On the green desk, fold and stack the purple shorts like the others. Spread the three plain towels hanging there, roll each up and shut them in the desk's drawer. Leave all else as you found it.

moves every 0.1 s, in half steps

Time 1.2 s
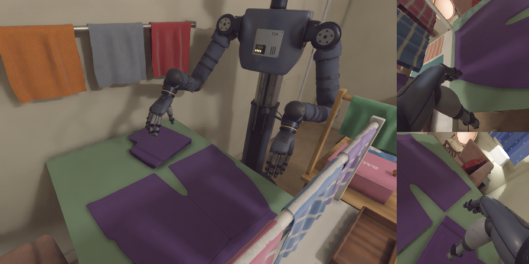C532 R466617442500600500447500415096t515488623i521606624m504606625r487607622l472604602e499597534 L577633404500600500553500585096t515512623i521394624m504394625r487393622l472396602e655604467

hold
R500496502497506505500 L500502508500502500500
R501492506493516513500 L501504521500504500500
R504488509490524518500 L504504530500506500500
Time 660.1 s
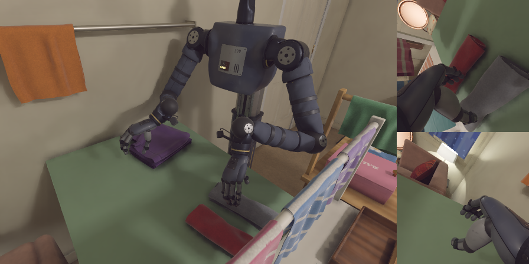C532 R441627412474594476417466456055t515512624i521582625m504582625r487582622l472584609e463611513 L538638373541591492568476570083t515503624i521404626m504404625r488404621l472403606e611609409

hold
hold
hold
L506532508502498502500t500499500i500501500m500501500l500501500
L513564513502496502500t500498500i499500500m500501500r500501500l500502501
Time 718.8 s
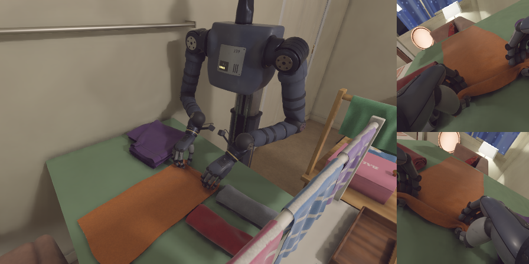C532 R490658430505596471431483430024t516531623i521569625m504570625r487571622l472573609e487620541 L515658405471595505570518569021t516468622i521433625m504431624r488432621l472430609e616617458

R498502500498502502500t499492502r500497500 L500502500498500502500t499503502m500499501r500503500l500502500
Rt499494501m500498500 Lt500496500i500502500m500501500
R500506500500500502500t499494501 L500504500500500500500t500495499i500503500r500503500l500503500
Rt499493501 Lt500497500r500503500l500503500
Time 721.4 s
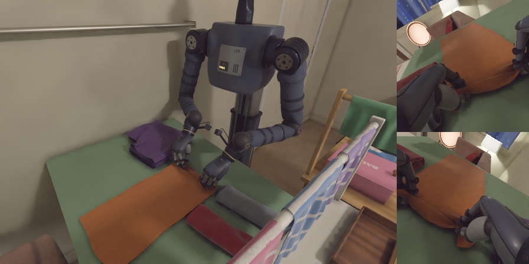C532 R488657428510597477429490430000t515536625i520551626m503550626r487548621l472549609e485620536 L513657403476597511571510570003t516458622i521440625m504440624r487444621l472442609e611619454

R497480495506500493500 L497480495506500493500
R497476495506500493500 L497476495506500493500
R497472497506500493500 L495474497508500494500e490502471
R495472497506500493500 L495472497507500495500e491502467
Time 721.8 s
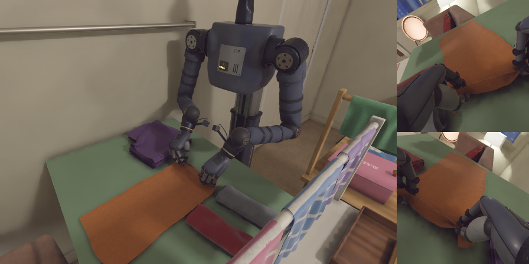C532 R488651427516597481429497430000t516536625i520551626m503550625r487547621l472549609e483620533 L512652403481597515571503570003t517458623i521440625m504440625r487444621l472442609e608620449

R497482497505500497500 L497482497505500497500e492502480
R500492498 L500492498
hold
L500500500
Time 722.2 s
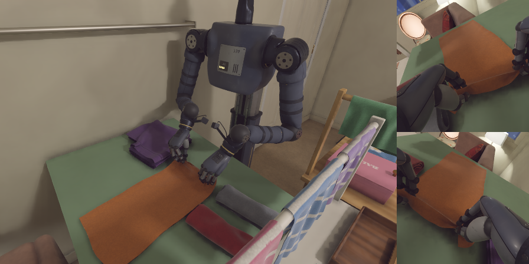C532 R487649427517597483429500429000t516536625i520551626m503550625r487547621l472549609e482620531 L512649402482597517571500570003t517458623i521440625m504440625r487444621l472442609e608620447

hold
R497502497502500498500 L498500500501500496500
R491502494508500494500 L497500497506500491500
R488500489511500488500 L495502495510500490500
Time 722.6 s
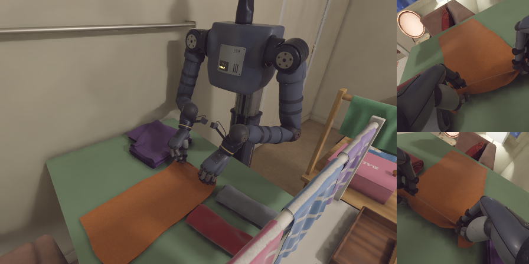C532 R487649427519597485429503430000t516536625i520551626m503550625r487547621l472549609e482620529 L512649402486597519571497570003t516458623i521440625m504440625r487444621l472442609e606621445

R487500487513500487500 L494502492513500489500
R489502487513500487500 L493502494513500487500
R490502490513500487500e482494471 L495500495513500487500e475500466
R492500492513500487500 L497500495513500487500e481496459
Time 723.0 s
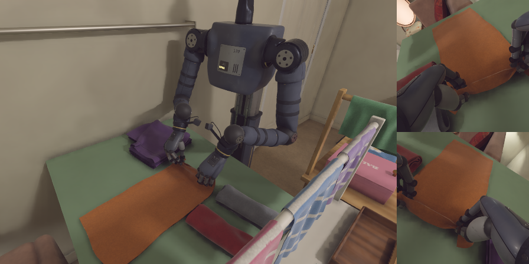C532 R485649424529596495430518431000t516536625i520551626m503550625r487547621l472549609e479620522 L511649401495596529570483569003t516458623i521440625m504440624r487444621l472442609e599621439

R490502491513500489500 L497502497513500487500e483496459
R494502492511500488500 L497502497513500489500
R493502494511500488500 L498502498510500490500
R493504494509500490500 L498504500509500490500
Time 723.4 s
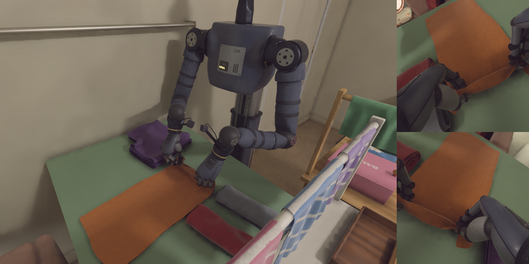C532 R483650423538593504432530433000t515536625i520551626m503550625r487547621l472549609e477619516 L510650401503593538568470567003t516458623i521440625m504440624r487444621l472442609e595621432

R497506495508500492500e488494483 L500508500509500490500
R497510497510500492500e479490483 L498508500508500492500
R495510495508500492500e479490485 L498510498508500492500
R495512495508500492500e483492486 L500512500510500492500
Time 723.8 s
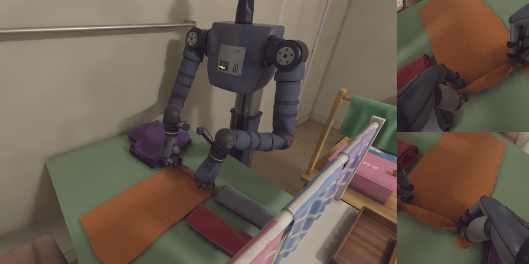C532 R482652422544589509435539435000t515536625i520551626m503550625r487547621l472549609e473617513 L510652401510589544565461565003t516459623i521441624m504440624r487444621l472442609e591620430

R495512497508500492500 L500512500510500492500
R497514497509500490500 L500514500508500492500e489496483
R498514498510500490500e491494486 L500514500508500492500e495494478
R498512498508500494500e486492489 L502514500508500492500e496494481
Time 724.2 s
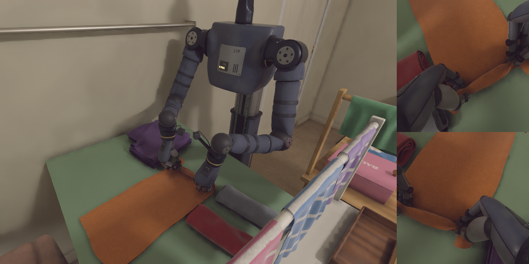C532 R482655422550585516438548438000t515536625i520550626m503550625r487547621l472549609e471616509 L511655401515585550562452562003t516459623i521441624m504440624r487444621l472442609e589620426

R498506500503500497500
hold
hold
hold
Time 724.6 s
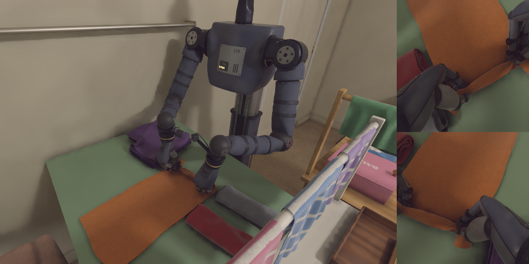C532 R482655422552584517439550439000t515536625i520550626m503550625r487547621l472549609e470615509 L511655401517584552561450561003t516459623i521441624m504440624r487444621l472442609e589619425

R495500495 L497500495
R490500490 L492500490
R489500487 L488500489
R490500490 L490498491
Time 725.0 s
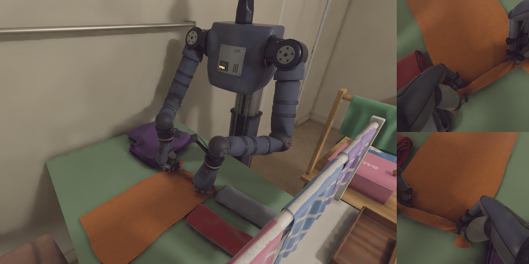C532 R480655420552584517439550439000t515536625i520550626m503550625r487547621l472549609e470615507 L509655400517584552561450561003t516459623i521441624m504440624r487444621l472442609e587619424

R492498492 L492498492
R491498494500500502500 L492500492498500502500
R493498494494500509500t503531486i499485493m502495496r500502500l500502500 L494498492492500506500
R497498495486500515500t501515495i500496498m501501499r500506500l499505500 L495498495487500511500t500491496i500507498
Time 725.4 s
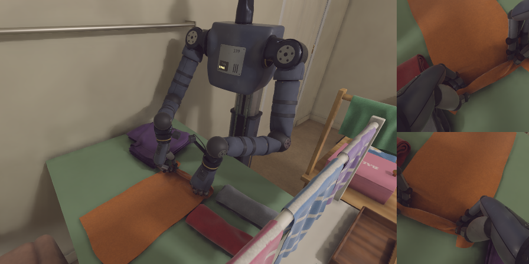C532 R478655418549586515437547438000t516536625i521551626m503550625r487548621l472549609e469614507 L507655398515586549562453562003t516459623i521441624m504440624r487444621l472442609e586619423

R498498500482500516500t499501499i500506500m501507500r500508500l500508500 L495496497486500515500t500492497i500506499
R500498500482500516500i499507500r500507500l500507500 L497496497486500517500t500493498m500502500
R500498500481500518500t499497499i499507498m500507500r500508500l501507500 L497498495484500515500t499496499i499504499m500501500r500499501l500499500
R498498498481500518500t499497499m500505500r500505500l500505500 L497500495484500515500t499503501i499500500m500499501r500496501l500496500
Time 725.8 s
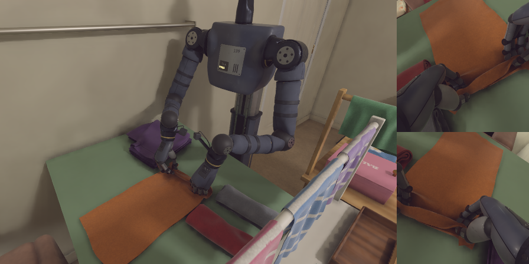C532 R477655417537593503432529433007t515536624i522559626m504558625r487557621l472558609e470616513 L506655397505592539567468567004t516459623i521441625m504440625r487444621l472442609e591619427

R498500498482500516500t499495499i499504499m500505500r500505500l500506500 L495500495484500515500t499508501i500498500m500498500r500495500l500494500
R500500500484500517500t500496500r500504500l500505500 L495498495484500515500t499510501i500497500m500497500r500494500l500494500
R500500500486500515500i500501501 L495500497486500515500t499508500m500498500
R498500498487500511500t500498501i500501501m500501500r500503500l500503500 L495500497489500514500i500498500m500498500l500497500
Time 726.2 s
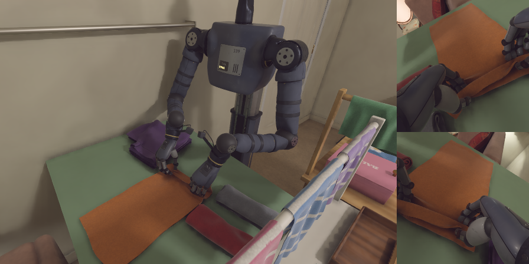C532 R476655416525596491430512430016t515531624i521562625m504563625r487563621l472564609e472617518 L504655395494596528570484569016t515469624i521438625m504438625r487437622l472436609e597620430

R498502500490500510500 L495500493489500512500
R498502500490500510500t500498500i500502500m500502500l500502500 L494502492487500511500t500501500i500498500m500498500r500498500l500498500
R498502500490500510500 L493502494487500511500
R500500500490500510500t500498500i500502500m500502500r500502500l500502500 L493500494489500512500t500502500i500498500m500498500r500497500l500498500
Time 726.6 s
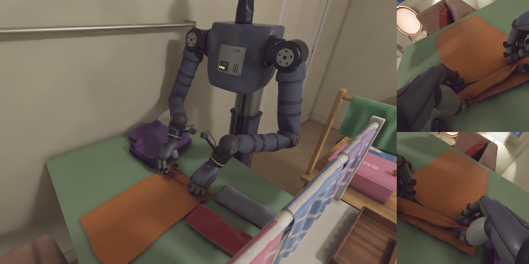C532 R476655416517597483429500429020t515529624i521564625m504564625r487564621l472567609e473618522 L503655393485597520571497570020t515471624i521436625m504436625r487435622l472433609e600620433

R500500498489500512500 L495500495489500512500
R500502498489500512500t500498500i500502500m500502500r500503500l500502500 L495502495487500511500t500502500i500498500m500498500r500498500l500498500
R500502500490500508500 L497502495490500510500
R498500500492500508500t500497500i500503500m500503500r500502500l500502500e500500510 L497500497491500510500t500502500i500497500m500498500r500498500l500497500
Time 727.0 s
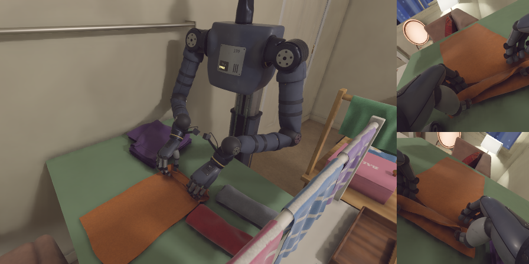C532 R476655415510596475430489430024t515527624i521566625m504566625r487567621l472569609e475618525 L501655392477597511571509570024t515472624i521434625m504434625r487433622l472431609e602620436

R498500500492500508500l500502500 L497502497490500510500l500498500
R498500498492500506500t500497500i500502500m500502500r500502500l500503500 L497502497490500510500t500503500i500497500m500497500r500497500l500497500
R500502498492500506500 L497500495491500510500m500498500
R500500500492500506500i500501500m500501500 L497500497492498508500i500499500l500499500
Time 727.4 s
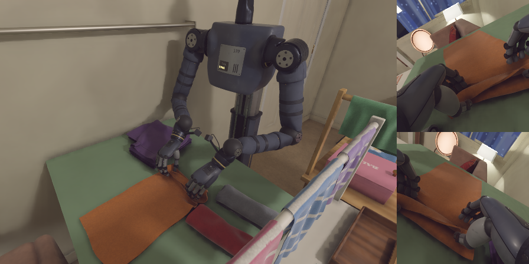C532 R475655415504595470431481431029t515524624i521569625m504569625r487569621l472572609e476619527 L500655391470595504570519569029t515475624i521431625m504431625r487431622l472428609e605620439

R500500500495500505500 L498502498495498505500
hold
L500500500
hold
Lr501500500
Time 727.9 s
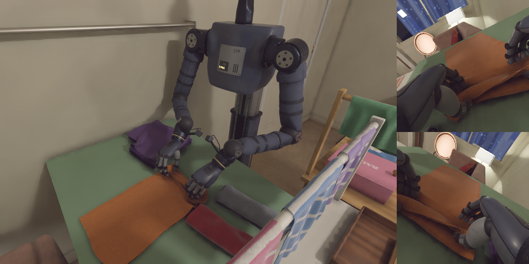C532 R475655415502595468431478431030t515524624i521569625m504569625r487570621l472572609e477619528 L500655390468595502569522569030t515476624i521430625m504431625r488430622l472428609e605620440

hold
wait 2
L502500502498500502500r499505500l500505500
L503500505495500505500t501487497i500506498m500503499
L505500505495500505500t503474492i500513497m500507498
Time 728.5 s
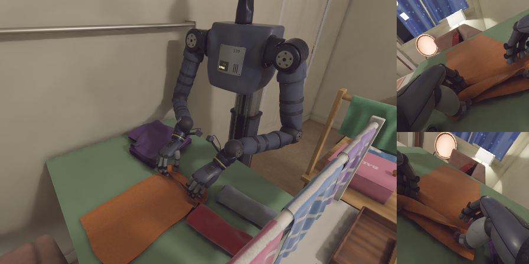C532 R475655415502595468431478431030t515524624i521569625m504569625r487570621l472572609e477619528 L500656391466594500568525568021t515469623i521434624m504432624r487435622l472432609e606620442

L505498505495500505500t504468487i500517495m500509497l500502500
L505500503495500505500t503477490i500513496m500508498r500502500l500503500
L503502503497500503500t502485493i499512496m500506498r500504500l500504500
Rt501500501 L502500502502500498500t501485493m500506498l500504500
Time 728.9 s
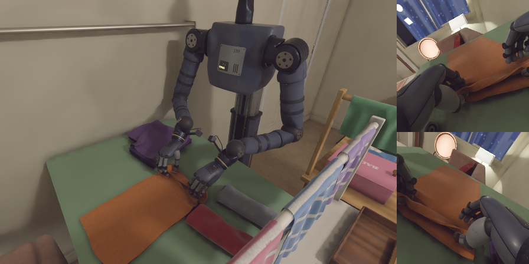C532 R475655415502595468431478431030t515524624i521569625m504569625r487570621l472572609e477619528 L501655392463593497568529568001t517455619i521439623m504438623r487438622l472436609e608620444

L502500500508500492500t501484493i499514496m501507499r500504500l500503500
L500502500511500488500t502483492l500503500
L500502500513500487500i500515495m501507498r500503500
L500502500513500487500t502481491i499517494m500508497r500503500l500503500
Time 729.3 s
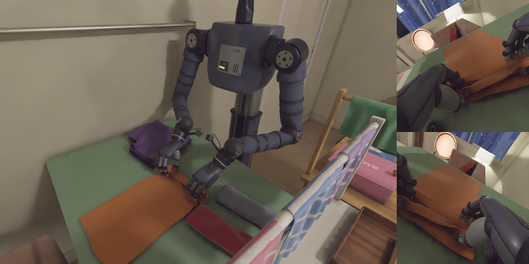C532 R475655415502595468431478431030t516524625i521569625m504569625r487570621l472572609e477619528 L501656392471596506570517570000t518455619i522440624m504440624r487441622l472440609e605620440

Rt500501499 L500500500511500488500m500508497
L500500500508500494500
Rt499500499 Lt502480490i499518494m500508497r500502500l501502500
L502500500
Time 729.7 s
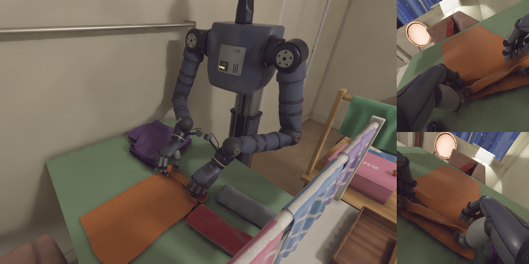C532 R475655415502595468431478431029t515525624i521569625m504569625r487570621l472572609e477619528 L502656392475596510570511570000t517455620i521440625m504441624r487444622l472442609e603620438

L502498500t502479489m501509497
L502494500503500497500t502478489i499519493r500502500l500502500
L502490502506500493500m501509496
L502482502506502493500t502477488
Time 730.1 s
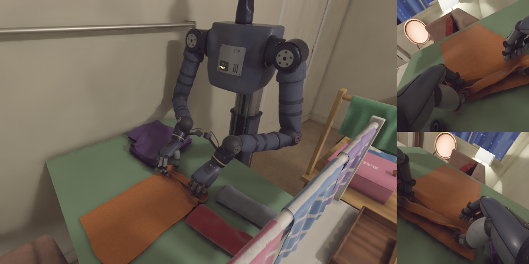C532 R475655415502595468431478431030t515525624i521569625m504569625r487570621l472572609e477619528 L502654393478597513571507571000t517455621i522440626m504442625r487446622l473444609e603620437

L502478502505502495500i498520492m500510496r500501500l500501500
L502476500506500493500t502476488
Rt500499501 L500476500508500494500
L498476500508500494500i501521492r500501500l500501500
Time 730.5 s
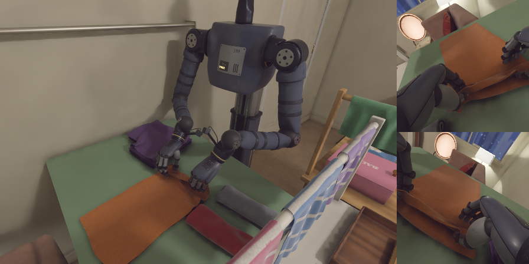C532 R475655415502595467431478431030t515524624i521569625m504569625r487570621l472572609e477619528 L502649393483597518571500570000t516455621i519439626m503443625r487447622l473445609e600620434

L498478498506500493500t503476487m501510496r500502500
L497478497506500493500l500501500
Rt499500500 L497480497508500494500t501475486i496521491l500501500
L493480494508500494500l500501500
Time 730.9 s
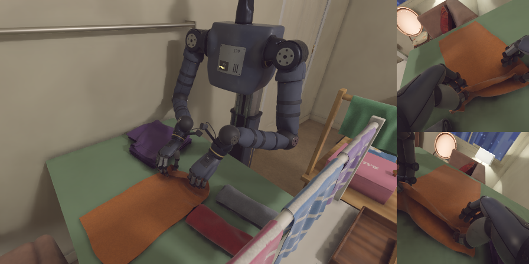C532 R475655415502595467431478431030t515524625i521569625m504569625r487570621l472572609e477619528 L502644393488597522571493570000t517455621i520440626m503445625r487449622l472446609e596620430

L492482492506500493500i497522491
L492482492506500493500t502475487
Rt499500499 L494482492506500493500
L495488493
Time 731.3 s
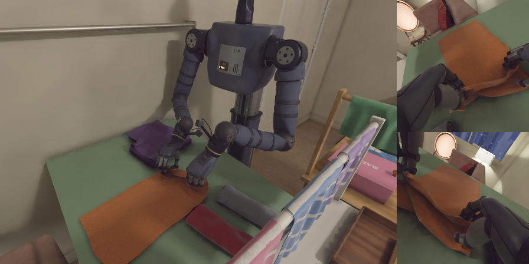C532 R475655415502595468431478431030t515524624i521569625m504569625r487570621l472572609e477619528 L500641391493596526570486570000t517454621i515439626m503446625r487449622l472447609e591619426

L498496498m501508496r500501500l500501500
L500498500t502475486
Li504524491
hold
R500498500t500503500i500498500m500499500r500495500l500495500
R498496498t501516496i500491498m500496499r500494500l500494500
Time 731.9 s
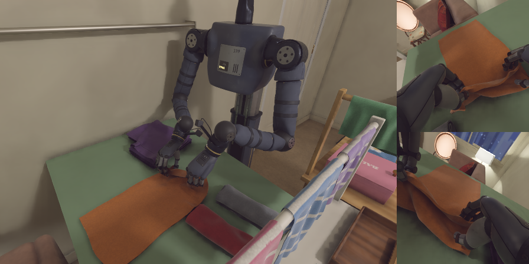C532 R475655415502595468431478431029t515525624i521569625m504569625r487569621l472571609e477619528 L500640391493596526570486570000t517455622i516439626m503446625r487449622l472448609e590619425

R497494497t503528491i500484496m500492498 Lt502474486
R497496497t504531488i499483494m500490497r500497500l500496500
R497498497503500497500i499487496m500492498r500496500l500496500
R495498497508500494500t502516493i499488496m500494499r500496500l500496500 Lr500501500
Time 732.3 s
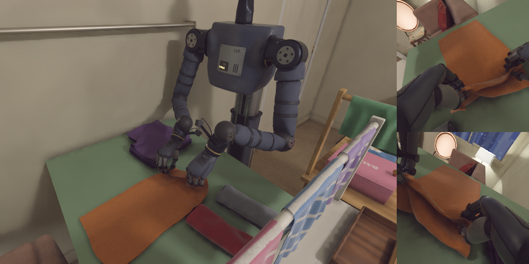C532 R474655414503595468431479431000t516545619i520560623m504559623r487563621l472564609e476619527 L500640391493596526570486570000t517454622i516439626m503446625r487449622l472448609e590619425

R495498495510500490500t503516492i500486495m500495499r500496500l500496500 Ll500501500
R495500495511500488500t503517492i500484495m500495499r500496500l500496500 Lm502509496
R495500495513500489500t503518491i500483494m500494498r500496500l500496500
R495500495512500491500i499483494
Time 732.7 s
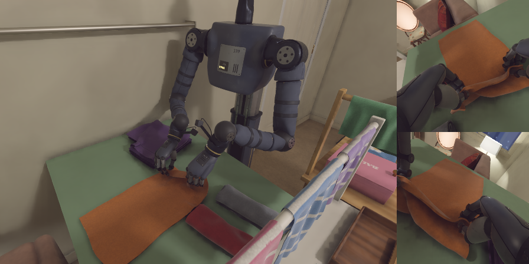C532 R473654413511597477429491430000t516546619i522559624m504557623r487557621l472559609e473618522 L500640391493596526570486570000t517455622i516439626m504446625r487450622l472449609e590619425

R498500498508500492500t503519490i498483493m501494498r500497500l501497500
Ri498482493m501494498
hold
Rm500493498r500499500l500499500
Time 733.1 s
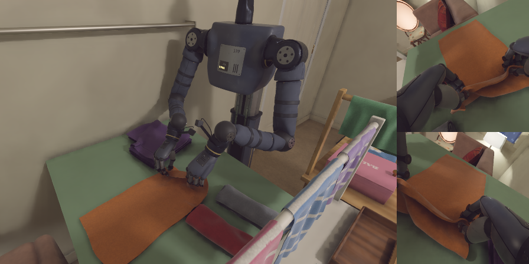C532 R473654413515597480429496429000t515546620i520559625m504557623r487555621l473556609e473617520 L500640391493596526570486570000t518455622i516439626m504446625r487450622l472449609e590619425

R500496502502500500500t504520490i499481493l500499500
R502492502502500498500r500499500
R502484502t504521489m501493497r500498500l500499500
R503478503502500498500t504522489i501480492m501493497l500498500
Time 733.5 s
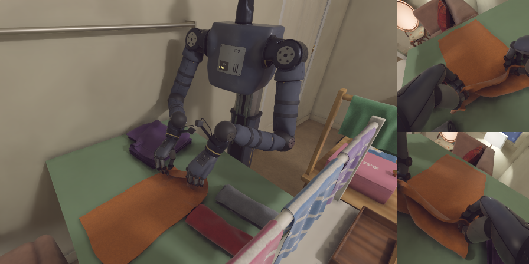C532 R474653414515597481429497429000t514546620i519559625m503556624r487553621l473555609e472617520 L500640391493596526570486570000t518455622i516439626m504446625r487450622l472449609e590619425

R505472505503500497500
R505470505m501492497e489496495
R505472505502500498500t503522489i497481492r500499500l500499500
R507474506t503522488m501491496
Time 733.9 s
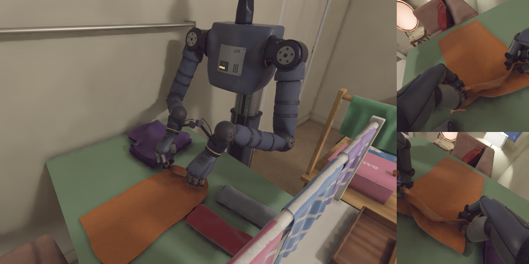C532 R475646415517597483429500429000t516547620i525557625m504556625r487552621l473554609e471617519 L500640391493596526570486570000t518455622i516439626m504446625r487450622l472449609e590619425

R507474506i495481492r500499500l500499500
R506474508r500499500
R506474508
R506474508t503522488
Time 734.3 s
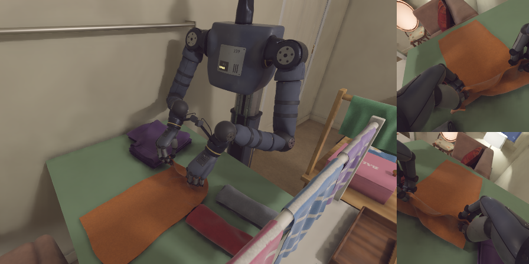C532 R476641416517597483429500429000t516547620i524556626m504555624r487551621l472553609e470617519 L500640391493596526570486570000t518455622i516439626m504446625r487450622l472449609e590619425

R507478506
hold
Rr500499500l500499500
Ri496481491m501491496
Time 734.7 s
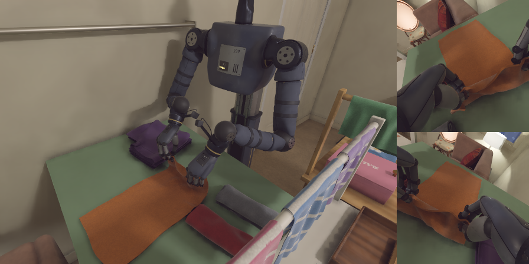C532 R477638417517597483429500429000t516547621i524556626m504555624r487550621l472552609e470617518 L500640391493596526570486570000t518455622i516439626m504446625r487450622l472449609e590619425

hold
Rt503523488i494481492
Ri492483493
Ri493482492
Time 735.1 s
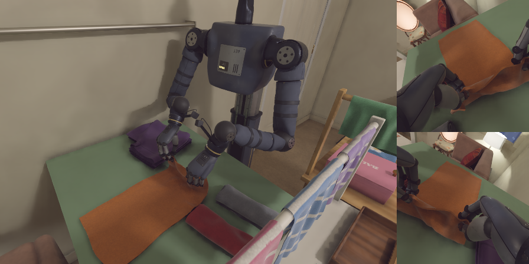C532 R477638417517597483429500429000t515548621i524556626m504555625r487550621l472552609e470617518 L500640391493596526570486570000t518455622i516439626m504446625r487450622l472449609e590619425

Rt504523487i495480491m500490496r500499500l500499500
Ri492481492m500489495
hold
hold
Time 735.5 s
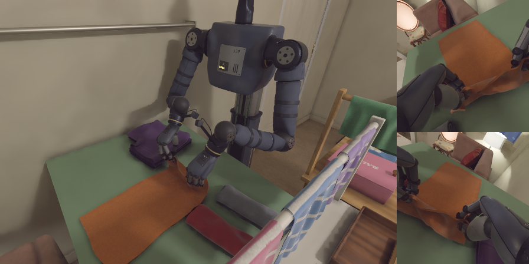C532 R477638417517597483429500429000t517548621i530553625m504555625r487549621l472551609e470617518 L500640391493596526570486570000t518455622i516439626m504446625r487450622l472449609e590619425

Rt503524486m501489495r500499500l500499500
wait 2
L502500502500500502500
L503500503499500504500t500483492i503520493m500505497r500497500l500497500
L503500503497500503500t498501500i504508497m500497499r500492500l499493500
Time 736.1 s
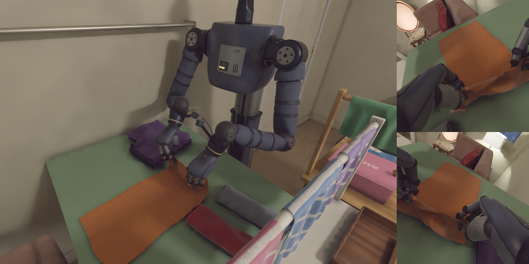C532 R477638417517597483429500429000t516548621i529553626m504554625r487548621l472550609e470617518 L501640391491596526571488570000t518455622i517439626m504446625r487450622l472448609e591619426

L503502503497500503500t497510502i503503499m500495500r501492500l500491500
L503502505497500503500t496518502i503495499m500489500r501490500l500488500
L503502505495500503500t496513502i502498499m500494500r500495500l501494500
L503502503t498515501i502490500m500490500r500489500l500490500
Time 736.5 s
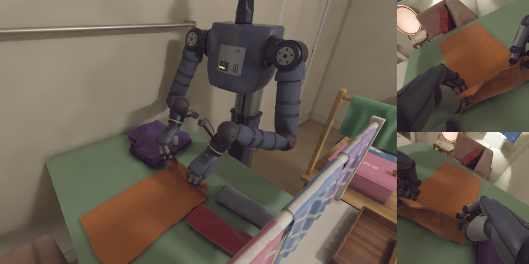C532 R477638417517597483429500429000t516548621i529553626m504554625r487548621l472550609e470617518 L501641392489597523571491570018t515470624i521437625m504436625r488439622l472436609e594620427

L505502503497500503500t500503500i500497500m500497500r500494500l500496500
L505504503497500505500t501506500i500492500m500493500r500490500l500491500
L503506505495500505500t501501500i500497500m500498500r500496500l500496500
L503508505495500505500t500506500i500493500m500493500r500493500l500492500
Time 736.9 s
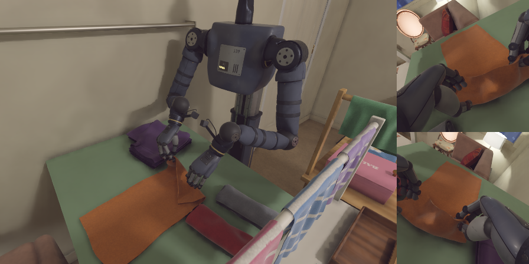C532 R477638417517597483429500429000t516548621i529553626m504554625r487548621l472550609e470617518 L502642392486597520571496570032t515477625i521430625m504430625r488429622l472427609e596620429

L503510503495500503500t500503500i500497500m500497500r500498500l500497500
L503510503495498503500t500507500i500494500m500494500r500494500l500494500
L503514505495500505500t500503500i500497500m500498500r500497500l500498500
L505514505495500505500t500506500i500494500m500494500r500494500l500494500
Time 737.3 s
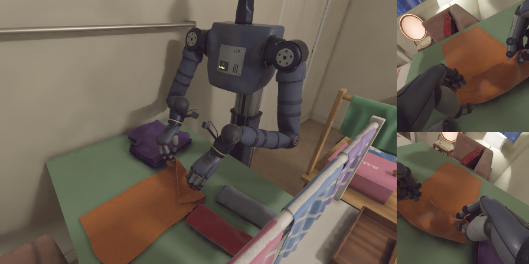C532 R477638417517597483429500429000t516548621i529553626m504554625r487548621l472550609e470617518 L502644393483597517571501570043t515482625i521424625m504424625r488424622l472422609e599620432

L505514503497500505500
hold
hold
hold
